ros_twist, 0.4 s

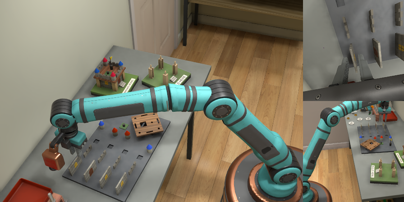R 933 210 99, 0 0 -100, -95 32 1, 22. Camera 491 995 1214, 11 -69 -71, -99 -12 -4

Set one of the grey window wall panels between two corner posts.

twist: {linear: {x: 0.007, y: 0.018, z: -0.023}, angular: {x: 0.00, y: 0.00, z: 0.00}}
gripper: {position: 0.022}
